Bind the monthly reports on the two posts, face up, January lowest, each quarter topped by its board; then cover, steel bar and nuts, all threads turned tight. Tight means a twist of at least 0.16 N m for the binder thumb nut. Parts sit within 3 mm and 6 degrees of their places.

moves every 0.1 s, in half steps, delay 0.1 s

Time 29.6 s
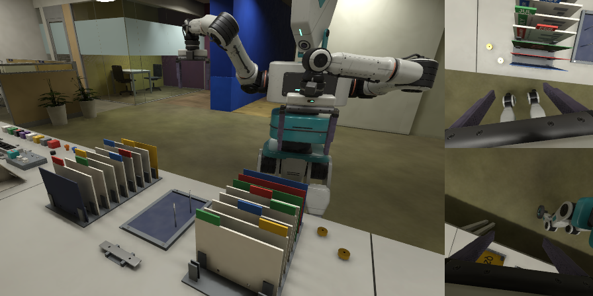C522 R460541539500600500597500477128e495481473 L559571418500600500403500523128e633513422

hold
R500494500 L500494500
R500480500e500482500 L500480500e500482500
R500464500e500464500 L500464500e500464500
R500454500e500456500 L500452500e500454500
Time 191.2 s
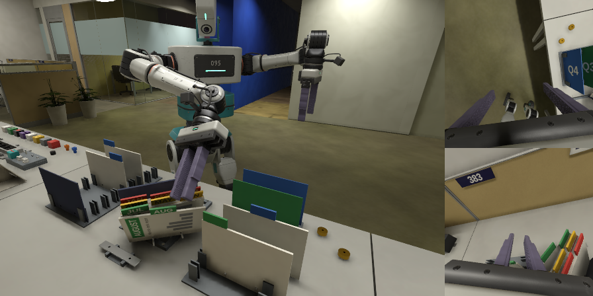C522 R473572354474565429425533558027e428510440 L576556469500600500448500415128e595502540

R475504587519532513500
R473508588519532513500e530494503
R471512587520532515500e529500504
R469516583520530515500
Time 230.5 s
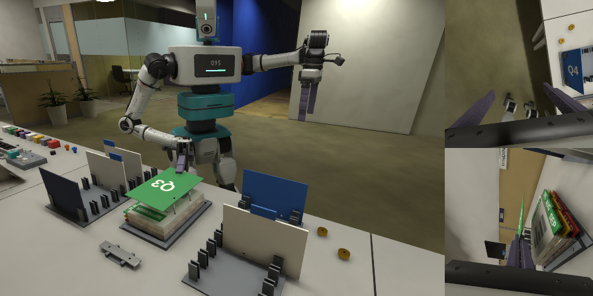C522 R458600430507503400496600502001e384581520 L576556469500600500448500415128e595502540

hold
R498508501
R496516500
R497516499
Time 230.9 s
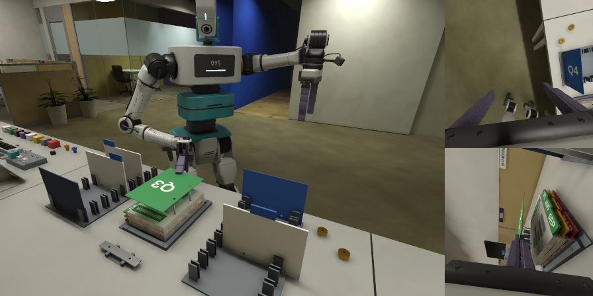C522 R457601430507503400496600503001e383581520 L576556469500600500448500415128e595502540

R500512500
R501510502
R500510500
R500510500e500500491
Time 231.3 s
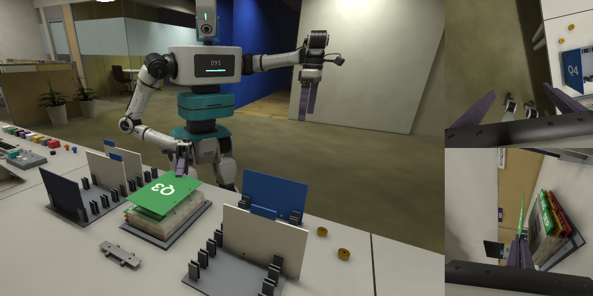C522 R457604430507503400496600502001e384582520 L576556469500600500448500415128e595502540

R500508500
hold
hold
R500500500
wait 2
R500508500504500498500
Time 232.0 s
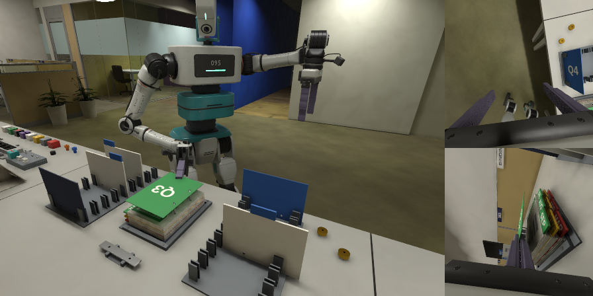C522 R457605430507503400496600503001e384582518 L576556469500600500448500415128e595502540

R500516500507500497500
R500518500508500494500
R500518500510500493515
R500512500
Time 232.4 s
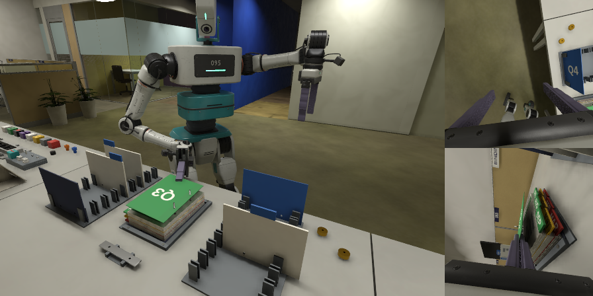C522 R457608430507507400498600507001e384582519 L576556469500600500448500415128e595502540

hold
hold
hold
hold
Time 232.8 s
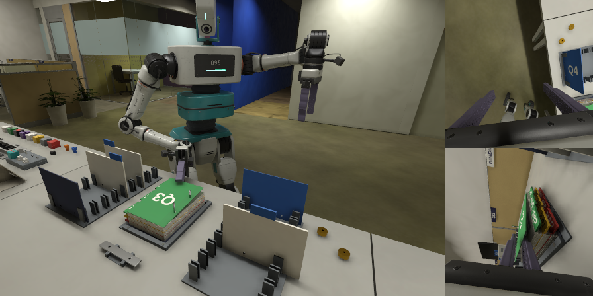C522 R457610430507510401500600510016e384582519 L576556469500600500448500415128e595502540

R500498504500498500500
R497496526501484497500
R492496548501470497500
R488496559499464498500
